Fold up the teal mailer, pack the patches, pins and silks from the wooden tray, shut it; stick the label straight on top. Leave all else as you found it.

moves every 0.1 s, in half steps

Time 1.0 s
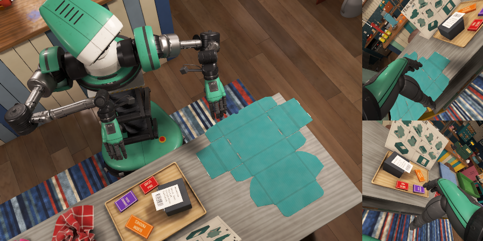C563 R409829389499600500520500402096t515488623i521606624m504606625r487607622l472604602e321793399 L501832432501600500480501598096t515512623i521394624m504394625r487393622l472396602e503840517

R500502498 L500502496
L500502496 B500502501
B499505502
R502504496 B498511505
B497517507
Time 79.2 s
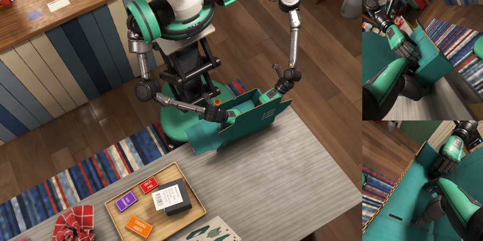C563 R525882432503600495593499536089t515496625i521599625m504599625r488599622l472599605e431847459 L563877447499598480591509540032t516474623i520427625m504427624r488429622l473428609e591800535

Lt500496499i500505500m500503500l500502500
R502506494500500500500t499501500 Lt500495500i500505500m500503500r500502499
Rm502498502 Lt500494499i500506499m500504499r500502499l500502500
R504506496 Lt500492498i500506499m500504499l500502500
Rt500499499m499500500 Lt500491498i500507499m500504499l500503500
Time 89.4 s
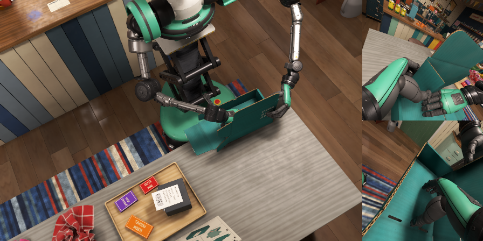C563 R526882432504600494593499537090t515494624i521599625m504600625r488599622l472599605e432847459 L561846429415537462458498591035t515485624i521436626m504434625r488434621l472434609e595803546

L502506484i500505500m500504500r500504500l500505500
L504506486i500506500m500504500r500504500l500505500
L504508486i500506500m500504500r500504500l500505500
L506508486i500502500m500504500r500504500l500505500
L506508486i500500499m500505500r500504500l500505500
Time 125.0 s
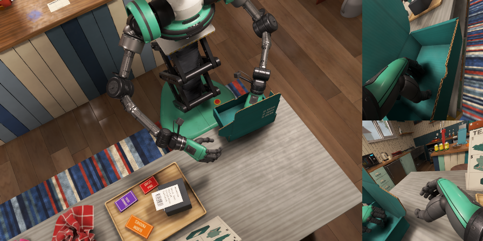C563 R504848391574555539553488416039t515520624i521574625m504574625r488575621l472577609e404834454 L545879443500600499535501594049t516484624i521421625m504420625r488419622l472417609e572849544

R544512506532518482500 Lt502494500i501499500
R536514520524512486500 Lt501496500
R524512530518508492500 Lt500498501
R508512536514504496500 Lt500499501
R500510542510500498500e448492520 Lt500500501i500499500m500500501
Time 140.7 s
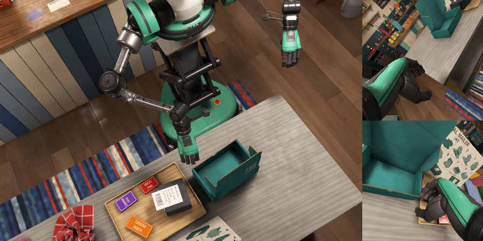C563 R480850384499600503526503403032t516523624i521570626m504570625r487571622l472573609e401812446 L583832486503599489503511599052t515487624i521420625m504420625r488419622l472417609e588827587

hold
B502495501
B505485503
B508474506
B512463509
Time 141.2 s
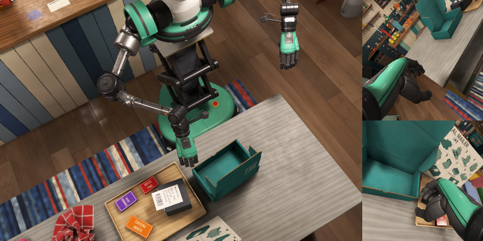C563 R479850381498600503527503404032t516523624i521570626m504570625r487571622l472573609e399812442 L581832484502599488502512599052t515487624i521420625m504420625r488419622l472417609e585827584

B515454511
B518446513
B520440514
B522435516
B522432516
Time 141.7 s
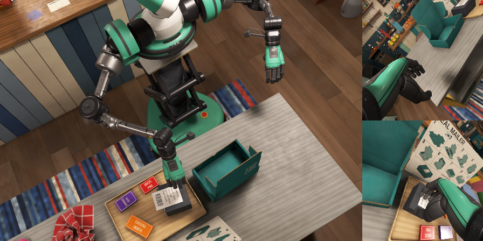C563 R466850359499600503531503405032t516523624i521570626m504570625r487571622l472573609e384812417 L564832466503599489498512599052t515487624i521420625m504420625r488419622l472417609e564827567

B523432517
B525433516
B524435516
B520439514
B517446513
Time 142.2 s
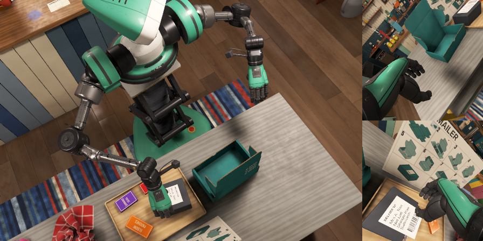C563 R454851332499600503537504407032t516523624i521570626m504570625r487571622l472573609e367812386 L545832444504599489492511599052t515487624i521420625m504420625r488419622l472417609e538828547

B514454511
B511463509
R506502502500500500500 B508473506
B505484504
hold
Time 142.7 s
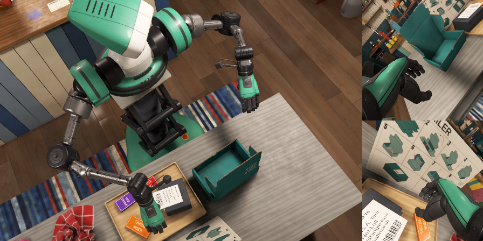C563 R447851318499600504539504408032t516523624i521570626m504570625r487571622l472573609e359812370 L535832432504599489489511599052t515487624i521420625m504420625r488419622l472417609e526828536

hold
hold
hold
hold
hold
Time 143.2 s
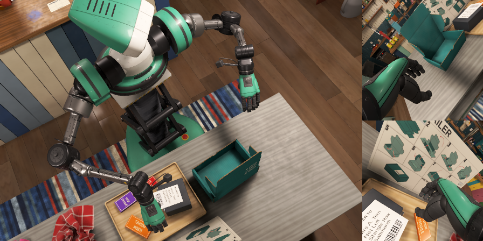C563 R448850319499600503539503408032t516523624i521570626m504570625r487571622l472573609e359812370 L536832433504599489489511599052t515487624i521420625m504420625r488419622l472417609e526828536

hold
hold
hold
hold
R478510498500522500500t499499501i500502500m500502500r500502500l500502500
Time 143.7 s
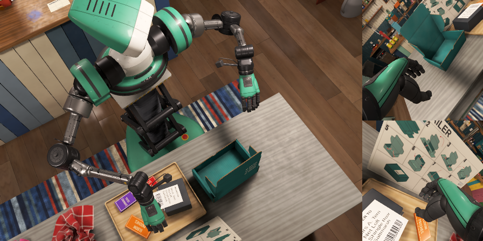C563 R448851318499600503539503408032t516523624i521570626m504570625r487571622l472573609e359812370 L536832433504599489489511599052t515487624i521420625m504420625r488419622l472417609e526828536

R458516496500542502500t499493501i500508500m500508500r500508500l500507500
R446522494500554502500t500488500i500513500m500513500r500512500l501510500
R448522496498554500500t500484500i500516500m500517500r500514500l501513500
R450524496498554500500t500482500i500517500m500517500r500516500l500514498
R450524498498554502500t500486500i500513500m500513500r500514500l500511497
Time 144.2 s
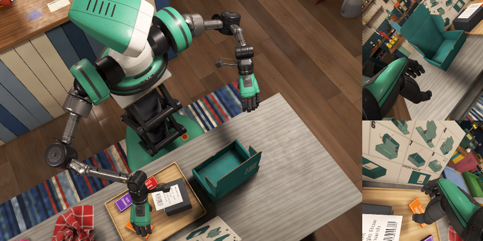C563 R435856317500600503494503400072t515503625i521591626m504591626r487590622l473591609e356813371 L536832433504599489489511599052t515487624i521420625m504420625r488419622l472417609e526828536

R452526496498554502500l499508497
R454532498498554502500
R458542500498554500500
R462546500496550500500e510510500
R476534500496532502500
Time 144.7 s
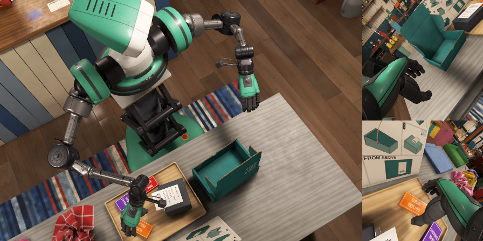C563 R424865317500600500451500413082t515498624i521595626m504595626r487596622l472597606e357816372 L536832433504599489489511599052t515487624i521420625m504420625r488419622l472417609e526828536

R492514500498514502500
hold
hold
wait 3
R496500500
hold
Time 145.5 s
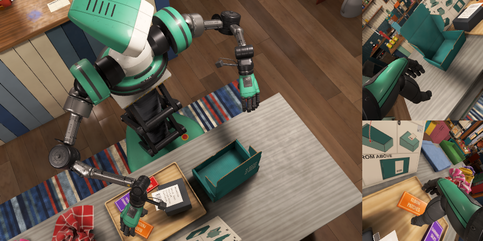C563 R424865317500600500448500414082t515498624i521595626m504595626r487596622l472597606e358817372 L536832433504599489489511599052t515487624i521420625m504420625r488419622l472417609e526828536

hold
hold
R500528502
R498554502
R498562502
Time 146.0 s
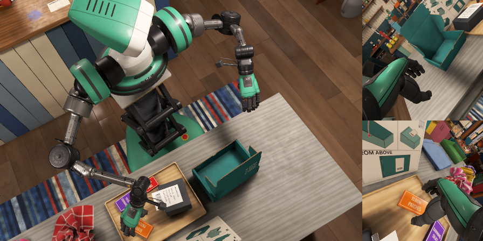C563 R423870317500600500448500414082t515498624i521595626m504595626r487596622l472597606e357818372 L536832433504599489489511599052t515487624i521420625m504420625r488419622l472417609e526828536

R498550500
R500542502
R500538500
R502526500
hold
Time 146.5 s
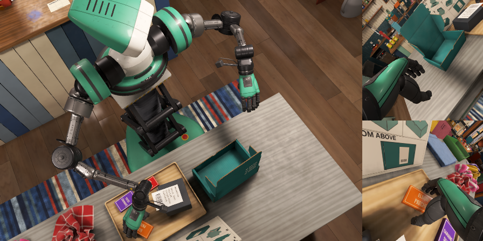C563 R423880317500600500448500414082t515498624i521595626m504595626r487596622l472597606e358822373 L536832433504599489489511599052t515487624i521420625m504420625r488419622l472417609e526828536

R500502500
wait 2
Rt500505500i500496500m500496500r500496500l500496502
hold
Rm500496500r500496500l500496502
Rt500504500i500496500m500495500r500496500l500496501
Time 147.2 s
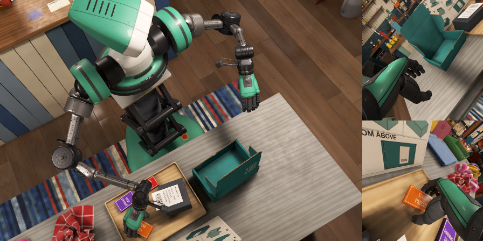C563 R423880317500600500448500414073t515503625i521591626m504591626r487592622l472593608e358822373 L536832433504599489489511599052t515487624i521420625m504420625r488419622l472417609e526828536

Rt500504500m500495500r500496500l500496501
Rt500504500i500496500m500495500r500495500l500495501
Rt500504500i500496500m500495500r500495500l500498500
Rt500504500i500496500m500495500r500495500l499500499
Rt500504500i500496500m500495500r500495500l499502498
